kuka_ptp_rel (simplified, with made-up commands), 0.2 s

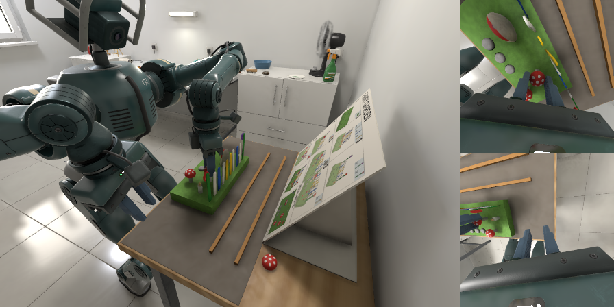R joints 117 70 -98 115 -68 87 -141, 401 -262 129, 10 25 -96, 15 -96 -24, 24. L joints 111 8 -100 91 -69 83 -55, 410 -40 76, 0 0 -100, 71 -70 0, 31. Torso joints 234. Base. Camera 671 -448 432, -37 76 -54, 90 44 0

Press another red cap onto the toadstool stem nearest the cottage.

L: PTP_REL {A1 -0.31, A2 -0.07, A3 -0.22, A4 0.20, A5 -0.32, A6 -0.35, A7 0.22}
L: GRIP(0.0)
